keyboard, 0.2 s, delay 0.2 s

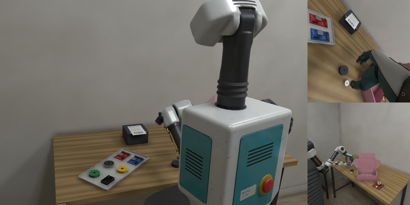R 132 572 1153, 21 98 6, -27 0 96, 59, tips 15 10 124, 24 83 126, 7 84 125, -10 40 66, -22 39 60. Base. Camera 1510, 1 32 95, 100 -4 0

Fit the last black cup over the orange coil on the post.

> d2 f9 w4 e8 l2
